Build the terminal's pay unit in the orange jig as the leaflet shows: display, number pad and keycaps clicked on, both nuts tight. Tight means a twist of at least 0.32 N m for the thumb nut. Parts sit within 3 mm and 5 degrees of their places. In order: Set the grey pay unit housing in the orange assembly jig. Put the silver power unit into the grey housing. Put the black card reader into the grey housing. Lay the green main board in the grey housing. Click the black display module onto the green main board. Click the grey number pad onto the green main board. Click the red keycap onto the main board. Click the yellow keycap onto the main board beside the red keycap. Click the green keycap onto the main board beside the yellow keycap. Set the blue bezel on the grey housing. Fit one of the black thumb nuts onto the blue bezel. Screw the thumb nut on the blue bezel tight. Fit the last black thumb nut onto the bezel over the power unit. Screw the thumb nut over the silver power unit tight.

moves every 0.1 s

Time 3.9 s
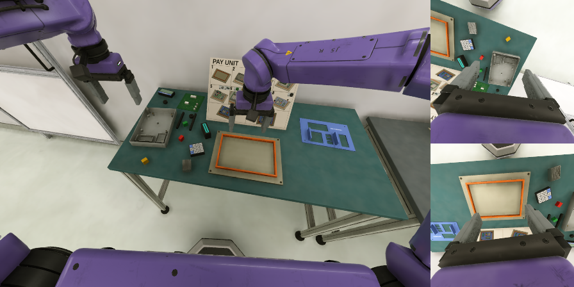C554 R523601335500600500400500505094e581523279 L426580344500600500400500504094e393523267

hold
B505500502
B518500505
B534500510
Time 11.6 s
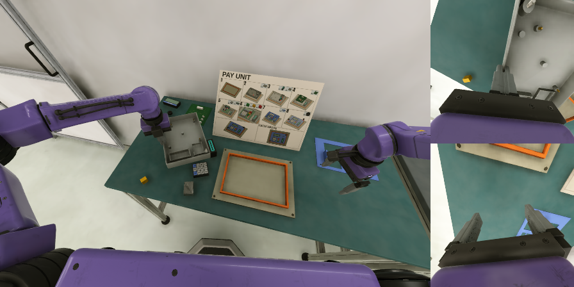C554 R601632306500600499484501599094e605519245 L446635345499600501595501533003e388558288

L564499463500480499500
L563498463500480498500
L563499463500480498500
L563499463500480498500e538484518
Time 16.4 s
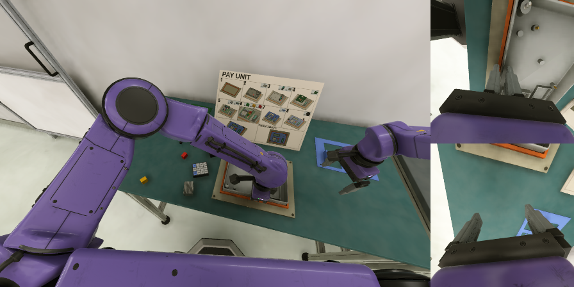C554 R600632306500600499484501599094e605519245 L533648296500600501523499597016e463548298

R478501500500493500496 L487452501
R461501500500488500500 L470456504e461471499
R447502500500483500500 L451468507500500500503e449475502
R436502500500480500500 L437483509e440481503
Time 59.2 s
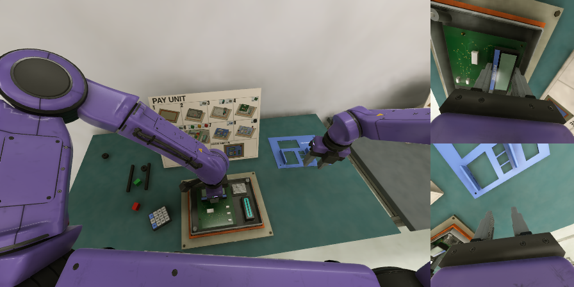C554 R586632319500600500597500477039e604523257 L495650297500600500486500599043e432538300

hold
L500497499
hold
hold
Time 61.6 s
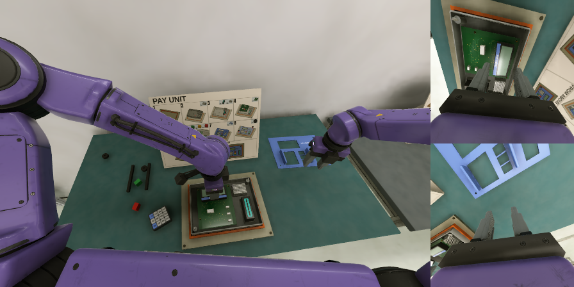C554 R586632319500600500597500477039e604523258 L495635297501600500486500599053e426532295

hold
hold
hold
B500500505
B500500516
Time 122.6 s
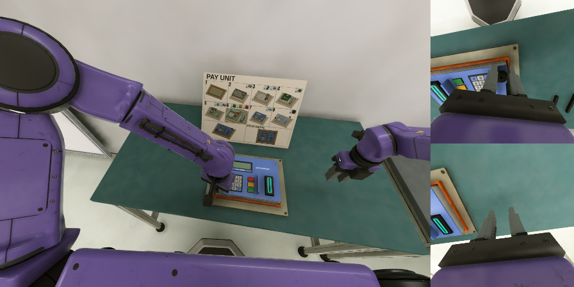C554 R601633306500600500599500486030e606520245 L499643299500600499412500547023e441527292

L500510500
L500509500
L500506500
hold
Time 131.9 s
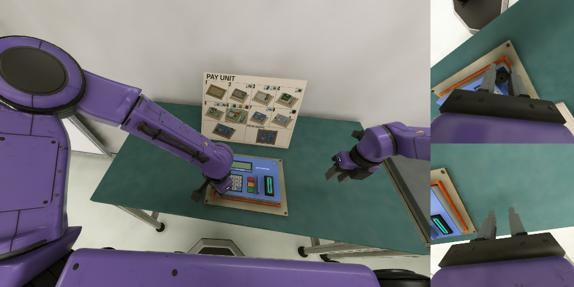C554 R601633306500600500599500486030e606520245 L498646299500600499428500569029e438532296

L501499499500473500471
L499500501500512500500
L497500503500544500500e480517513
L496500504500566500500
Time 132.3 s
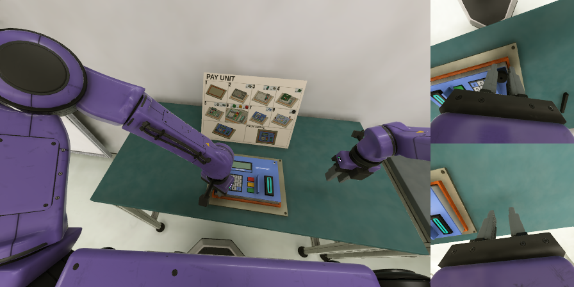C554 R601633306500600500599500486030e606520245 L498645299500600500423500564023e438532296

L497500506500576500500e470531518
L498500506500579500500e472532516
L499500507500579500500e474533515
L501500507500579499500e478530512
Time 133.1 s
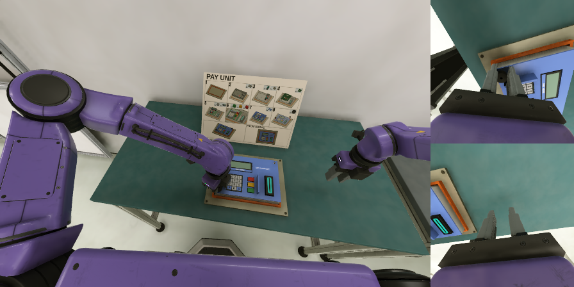C554 R601633306500600500599500486030e607520245 L498645302500600500559500581023e425549303

L498500496500456500500
L498500494500434500500e513475491
L500500493500425500500e517472489
L501500493500422500500e521472488
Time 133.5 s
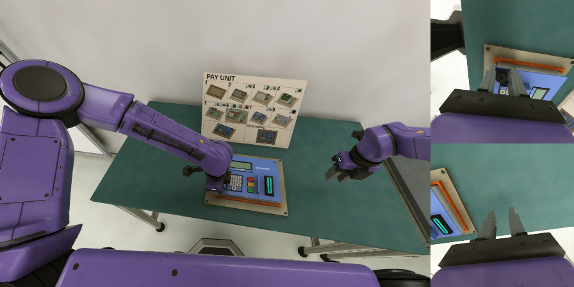C554 R601633306500600500599500486030e606520245 L498645301500600500506500600029e429542301

L502500493500421500500e525470485
L503499494500421500500e528470483
L504499495500425500500e529472482
L503499497499445500500
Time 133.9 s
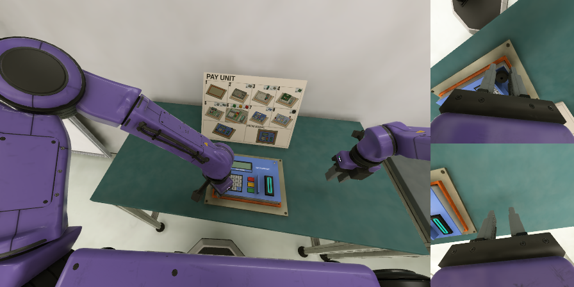C554 R601633306500600500599500486030e606520245 L498645299500600500428500569029e437533296

L501500499499472500471
L498500501500512500500
L497500502500544499500e481517512
L496500504500566499500
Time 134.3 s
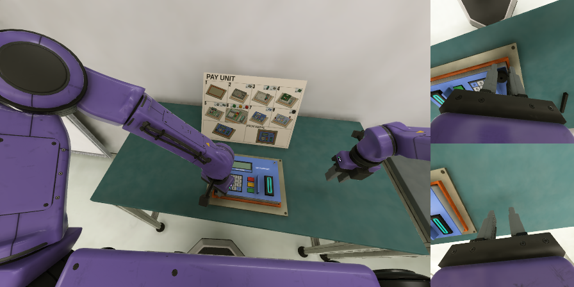C554 R601633306500600500599500486030e606520245 L498645299499600500423500564024e438532296

L497500506500575499500e469531518
L498500506500578499500e471532516
L499500507500579499500e475533514
L501500507500579499500e478532512
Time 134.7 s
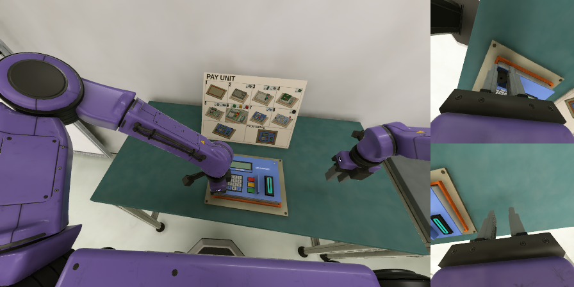C554 R601633306500600500599500486030e607520245 L498645301500600500496500600024e430541301

L502500506500575499500e482530510
L502500504500555499500e487523507
L501500502500527500510
L499500499500488500505
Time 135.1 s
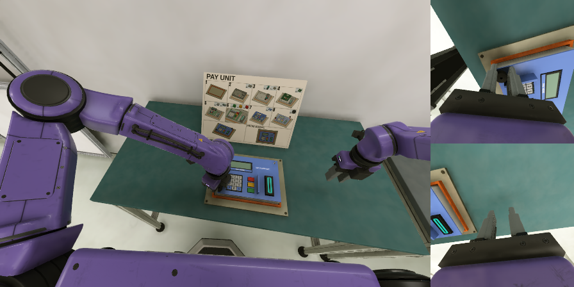C554 R601633306500600500599500486030e607520245 L498645302500600500559500581034e425549303

L498500496500456500500e507484495
L498500494500434500500e512476492
L500500493500425500500e517473490
L500500493499422500500e521471488
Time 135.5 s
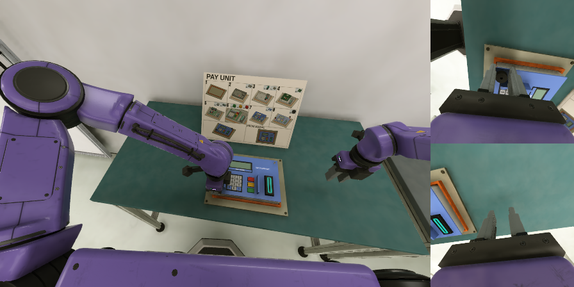C554 R601633306500600500599500486030e606520245 L498645301500600500506500600029e429543302

L502500493499421500500e525471486
L503499494500421500500e527470483
L504499495500425500500e529472482
L503499497500445500500
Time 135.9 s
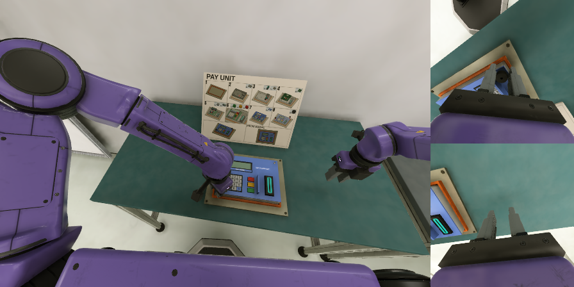C554 R601633306500600500599500486030e606520245 L498645299500600500428500569029e437533297

L501500499500473500471
L499500501500512500500
L497500502500544499500e480517512
L496500504500566499500
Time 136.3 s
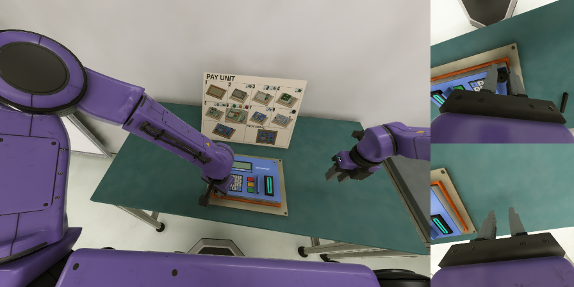C554 R601633306500600500599500486030e606520245 L498645299500600500423500564024e438532296

L497500506500575499500e469531518
L498500506500578500500e473532516
L499500507500579499500e474533514
L501500507500579500500e478534513
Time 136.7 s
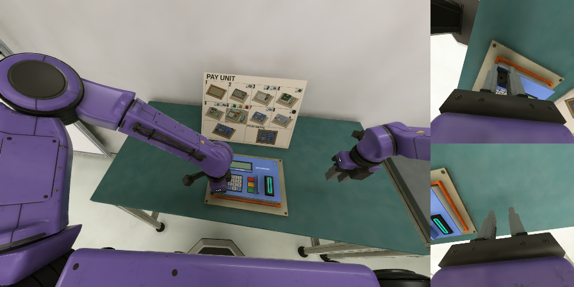C554 R601633306500600500599500486030e607520245 L498645301500600500496500600024e429541301

L502500506500575500500
L502500504500555499500
hold
hold
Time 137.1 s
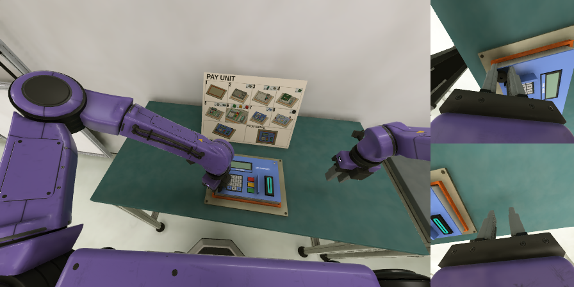C554 R601633306500600500599500486030e607520245 L498645302500600500559500580024e425549304

L500500500
hold
hold
L499500498500476500510
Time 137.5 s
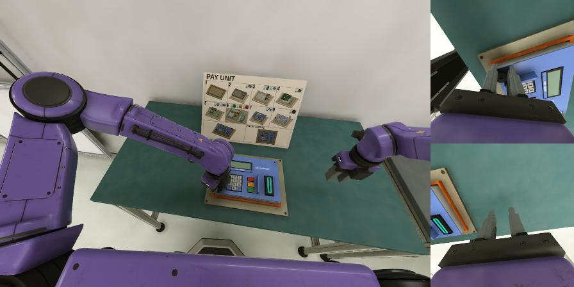C554 R601633306500600500599500486030e606520245 L498645302500600500561500579024e425549304

L498500496500452500505e508483495
L498500494500432500500e513476492
L499500493500424500500e516473490
L501500493500422500500e520471488
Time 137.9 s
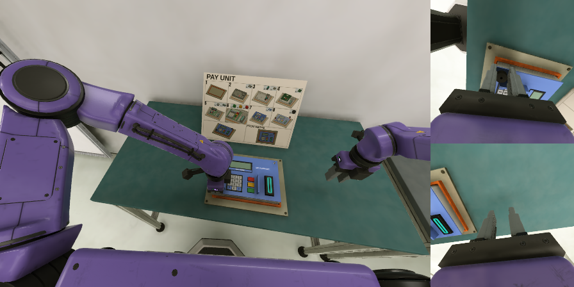C554 R601633306500600500599500486030e607520245 L498646301500600500495500600029e428543302

L502500493500421500500e525470485
L503499494500421500500e528470483
L504499495500425500500e529472482
L503500497500445500500
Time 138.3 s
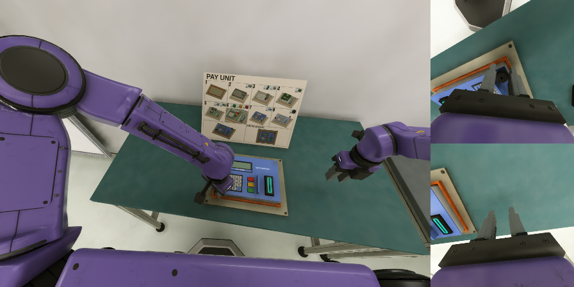C554 R601633306500600500599500486030e606520245 L499645299500600500422500562029e437533297

L501500499500473500471
L499500501500512499500
L497500502499544499500e480517512
L496500504499566499500
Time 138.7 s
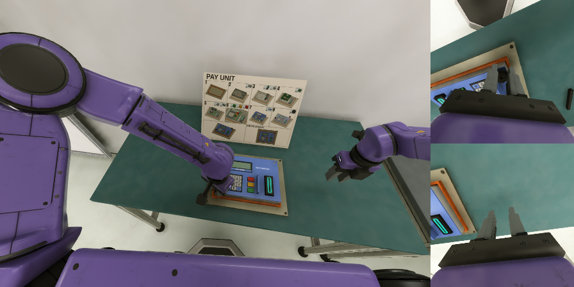C554 R601633306500600500599500486030e606520245 L498645299500600500429500571022e438532296

L496500505500575499500e469531518
L498500506500578500500e471534517
L499500507500579500500
L501500507500579500500
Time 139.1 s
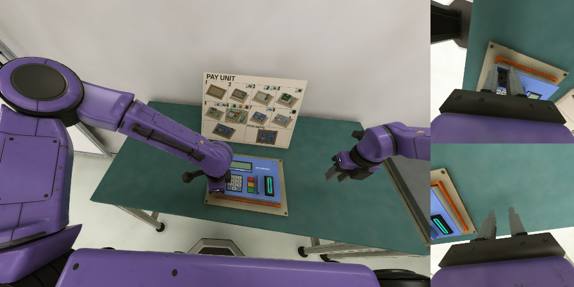C554 R601633306500600500599500486030e607520245 L498645301500600500507500600022e429542301

L502500506500575500500e483529510
L502500504500554500500
L501500502500527500510
L499500499500488500507
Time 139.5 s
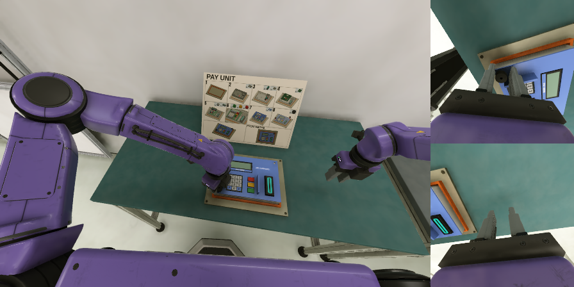C554 R601633306500600500599500486030e607520245 L498646302500600500559500581032e425549304

L498500496500456500500e507484495
L498499494500434500500e512476492
L499499493499425500500e516473490
L501500493499422500500e521470488
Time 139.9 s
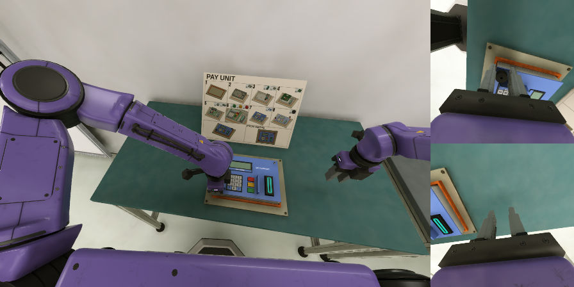C554 R601633306500600500599500486030e607520245 L498646301500600500495500600029e428543302

L502500493499421500500e525470486
L503500494500421500500e528470484
L504499495500425500500e528472483
L503499497500445500500
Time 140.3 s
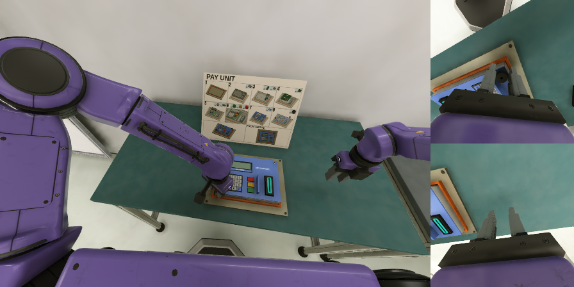C554 R601633306500600500599500486030e606520245 L499646299500600500422500562029e436534297

L501499499500473500471
L499500501500512500500
L497500502500544500500e481518512
L496500504500566500500
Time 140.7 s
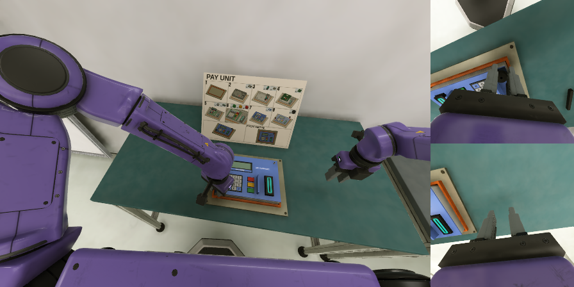C554 R601633306500600500599500486030e606520245 L498646299500600500429500571022e437533296

L497500506500575500500e470531517
L498500506500579500500e473532515
L499500507500579500500e476532513
L500500507500579500500e480530511
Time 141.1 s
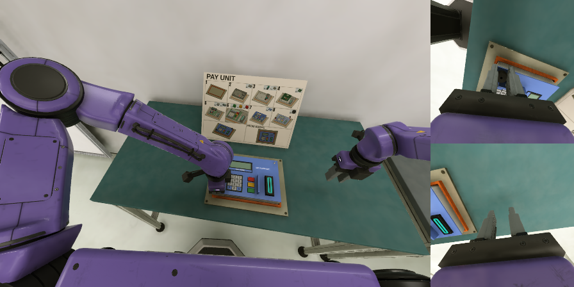C554 R601633306500600500599500486030e607520245 L498645301500600500507500600022e429542301

L502500506500575500500e483529510
L502500504500555500500
L501500502500527500510
L499500499500488500507
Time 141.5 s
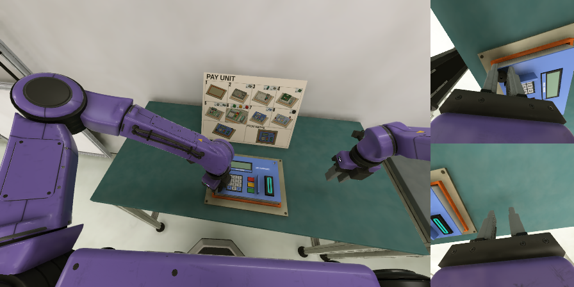C554 R601633306500600500599500486030e607520245 L498645302500600500559500581022e425550304

L498500496500456500500e507484495
L498500494500434500500e512476492
L499500493500425500500e516473490
L501500493500422500500e521470488
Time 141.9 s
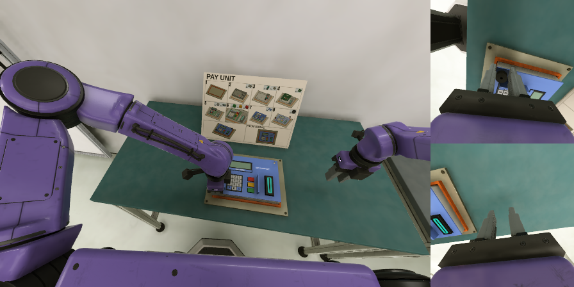C554 R601633306500600500599500486030e606520245 L498645301500600500495500600029e428544302

L502500493500421500500e524469486
L503499494500421500500e527470484
L504499495499425500500
L503499497499445500500
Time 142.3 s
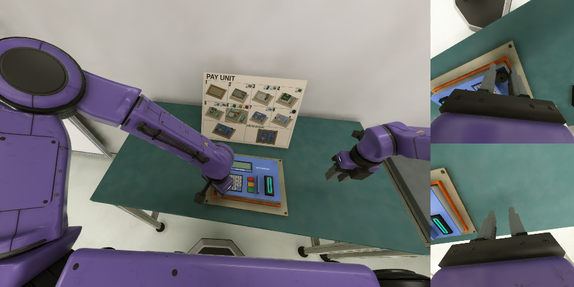C554 R601633306500600500599500486030e606520245 L499645299500600500422500562029e436534297

L502500499500473500471
L499500501500512500500
L497500502500544499500e480518512
L496500504500566499500
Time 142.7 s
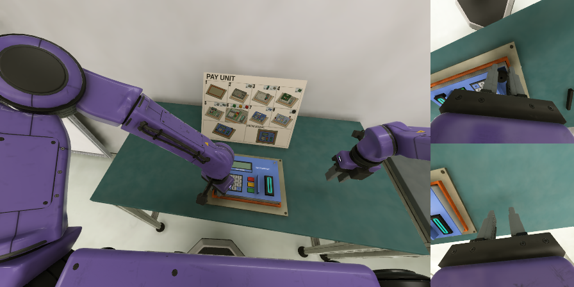C554 R601633306500600500599500486030e606520245 L498645299500600500429500571022e437533296

L496500506500575499500e470531517
L498500506500578499500e471533516
L499500507500579499500e475533514
L501500507500579499500e479532512
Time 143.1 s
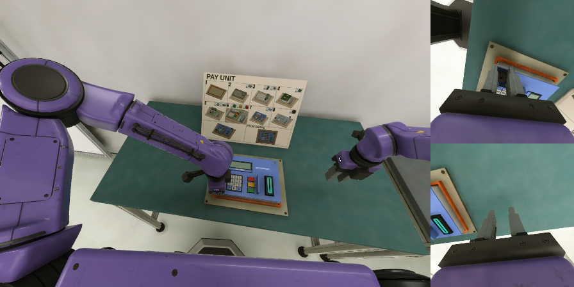C554 R601633306500600500599500486030e607520245 L498645301500600500507500600022e429543301

L502500506500575499500e483529509
L502500504500554499500e488522506
L501500502500531499500
hold
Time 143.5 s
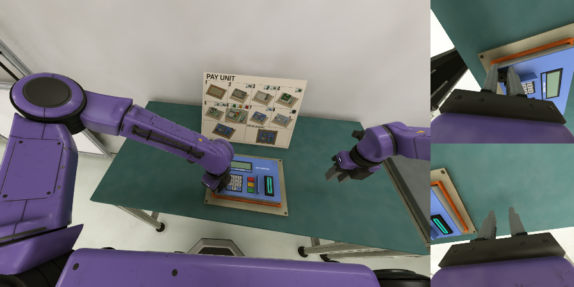C554 R601633306500600500599500486030e606520245 L498645302500600500560500580022e424550304

hold
hold
hold
L499500498500476500510
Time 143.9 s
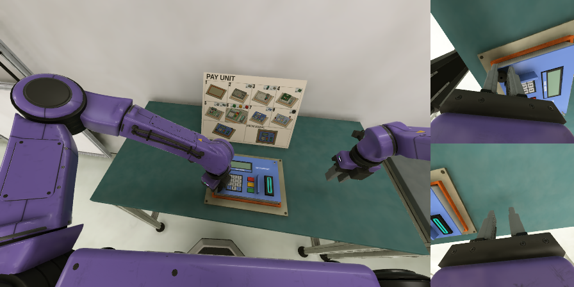C554 R601633306500600500599500486030e606520245 L498645302500600500561500579023e424550304

L498500496500452500507e508483495
L498500494500432500500e513475492
L499500493500424500500e517472490
L501499493500422500500e520470488
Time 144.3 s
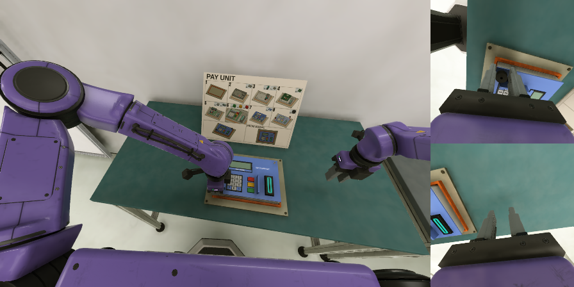C554 R601633306500600500599500486030e606520245 L498645301500600500495500600029e428544302

L502499493500421500500e523470487
L503499494500421500500e526471485
L504500495499425500500
L503500497500445500500
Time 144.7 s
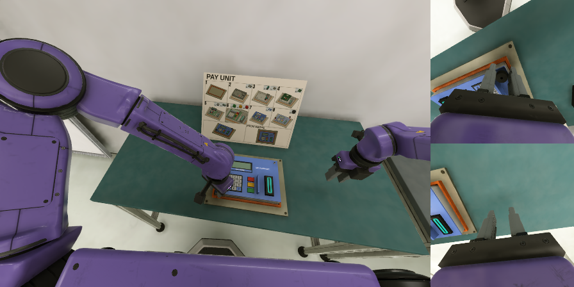C554 R601633306500600500599500486030e606520245 L499645299500600500422500562029e436534298

L502500499500473500471
L499500501500512500500
L497500502500544499500e479518512
L496500504500566499500
